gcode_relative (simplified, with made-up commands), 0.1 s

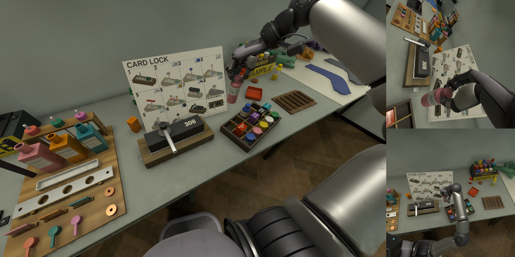R 473 -243 262, 0 0 -100, 52 85 0, 15, tips 11 24 104, 20 52 105, 4 52 105, -8 36 47. Base. Head -13 52. Camera 124 -19 494, 61 -13 -78, -22 -98 0

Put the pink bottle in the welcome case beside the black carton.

G91 G1 X7.2 Y-23.8 Z-1.6 A0.4 B-0.1 C-1.6 S0.3
